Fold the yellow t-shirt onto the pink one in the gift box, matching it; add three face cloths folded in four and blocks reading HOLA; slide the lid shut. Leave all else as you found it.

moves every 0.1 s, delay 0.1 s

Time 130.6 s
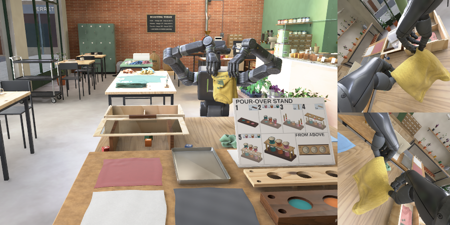C515 R569556728501600497515497401000t519542623i523557627m508551626r488547621l473549609e496534785 L597556714497600498577504564000t515450620i523440627m504452622r487451622l472449609e678544764

R489494493499489500500 L495494506500488500500
R490495493500489500500 L495495506500487500500
R490496492500489500500i496473487 L495495506500487500500
R491497493500489500500 L495496507500488500500
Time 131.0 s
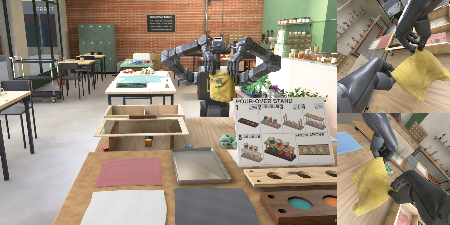C515 R565554725501600497530497405000t519542623i523557627m508551626r488547621l473549609e493537784 L595554715497600497564504576000t515450620i523440626m504452622r487452622l472449609e677541766

R492497493499491500500 L496497507500490500500
R494497495499493500500 L496498505500492500500
R495497497500494500500 L497498504500494499500
R497498499 L498498503500496499500
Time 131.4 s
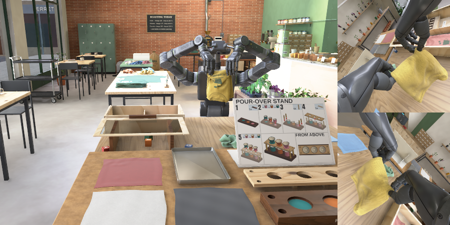C515 R563554722501600496540496409000t519542623i522557627m508551626r488547621l473549609e491540784 L594554717498600497555503583000t515450620i523440627m504452622r487452622l472449609e675538767

R499499500
hold
hold
hold
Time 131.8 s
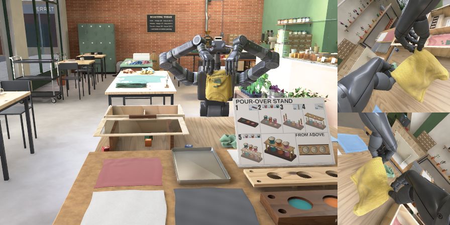C515 R562554722502600497542496409000t519542623i522557627m508551626r488547621l473549609e491540783 L594554717499600497554503584000t515450620i523440627m504452622r487452622l472449609e675537767

hold
R501499501 L501499501
hold
hold
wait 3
